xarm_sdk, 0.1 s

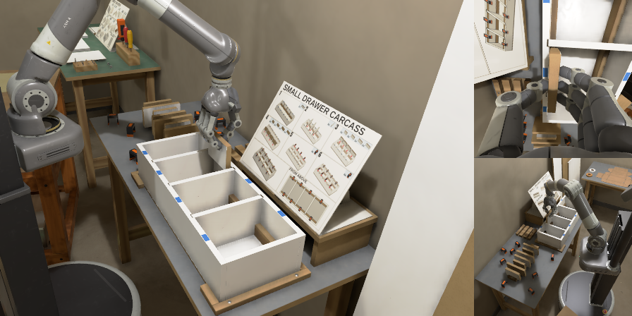R 465 -371 213, -1 0 -100, -96 29 1, 14, tips 0 -19 176, 30 18 178, 0 18 178, -30 18 178. Base. Camera -378 -1221 835, 64 58 -50, 69 -72 5
arm.set_servo_cartesian([465.0, -370.7, 212.8, 179.7, -0.2, -106.7])
arm.set_gripper_position(78)
arm.move_thumb(0.0, -19.4, 175.8)
arm.move_index(30.3, 18.0, 178.1)
arm.move_middle(0.0, 17.9, 177.9)
arm.move_ring(-30.3, 17.8, 178.1)
base.move(0.0, 0.0, 0.0)

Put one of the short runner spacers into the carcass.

arm.set_servo_cartesian([467.8, -372.3, 189.7, 180.3, 0.2, -106.7])
arm.set_gripper_position(0)
arm.move_thumb(0.0, -12.9, 173.5)
arm.move_index(30.3, 14.1, 176.8)
arm.move_middle(0.0, 14.0, 176.6)
arm.move_ring(-30.3, 12.7, 175.9)
base.move(-0.1, 0.0, 0.0)
